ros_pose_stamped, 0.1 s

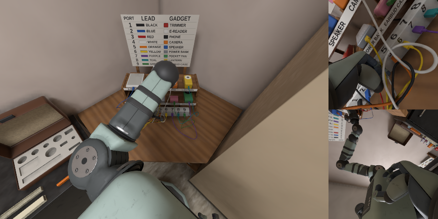R 151 -53 982, 33 26 91, -35 93 -14, 14, tips 15 21 91, 14 58 92, 6 36 62, -9 34 55. L 431 402 846, 7 3 -100, -85 -52 -8, 0, tips 17 -37 68, 15 -36 103, 5 -37 62, -8 -34 55. Base. Head 39 52. Camera 110 47 1510, 48 39 -78, 64 -77 0
right_pose: {position: {x: 0.1507, y: -0.0532, z: 0.9819}, orientation: {x: -0.102, y: 0.188, z: 0.161, w: 0.964}}
right_gripper: {position: 0.0136}
right_thumb: {thumb_x: 0.0149, thumb_y: 0.0209, thumb_z: 0.0910}
right_index: {index_x: 0.0143, index_y: 0.0579, index_z: 0.0917}
right_middle: {middle_x: 0.0056, middle_y: 0.0364, middle_z: 0.0622}
right_ring: {ring_x: -0.0087, ring_y: 0.0340, ring_z: 0.0549}
left_pose: {position: {x: 0.4313, y: 0.4017, z: 0.8465}, orientation: {x: -0.872, y: 0.489, z: -0.022, w: 0.031}}
left_gripper: {position: 0.0000}
left_thumb: {thumb_x: 0.0174, thumb_y: -0.0366, thumb_z: 0.0676}
left_index: {index_x: 0.0151, index_y: -0.0361, index_z: 0.1031}
left_middle: {middle_x: 0.0052, middle_y: -0.0369, middle_z: 0.0622}
left_ring: {ring_x: -0.0081, ring_y: -0.0339, ring_z: 0.0553}
base: {forward: 0.0000, left: 0.0000, turn_left: 0.000}
head: {pan: 0.688, tilt: 0.901}

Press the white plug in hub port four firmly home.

right_pose: {position: {x: 0.1508, y: -0.0530, z: 0.9819}, orientation: {x: -0.103, y: 0.188, z: 0.161, w: 0.963}}
right_gripper: {position: 0.0140}
right_thumb: {thumb_x: 0.0154, thumb_y: 0.0202, thumb_z: 0.0910}
right_index: {index_x: 0.0141, index_y: 0.0573, index_z: 0.0917}
right_middle: {middle_x: 0.0056, middle_y: 0.0369, middle_z: 0.0618}
right_ring: {ring_x: -0.0087, ring_y: 0.0340, ring_z: 0.0544}
left_pose: {position: {x: 0.4349, y: 0.4049, z: 0.8462}, orientation: {x: -0.872, y: 0.489, z: -0.023, w: 0.032}}
left_thumb: {thumb_x: 0.0182, thumb_y: -0.0379, thumb_z: 0.0673}
left_index: {index_x: 0.0136, index_y: -0.0424, index_z: 0.1053}
left_middle: {middle_x: 0.0052, middle_y: -0.0369, middle_z: 0.0621}
left_ring: {ring_x: -0.0081, ring_y: -0.0339, ring_z: 0.0552}
base: {forward: 0.0002, left: 0.0001, turn_left: 0.000}
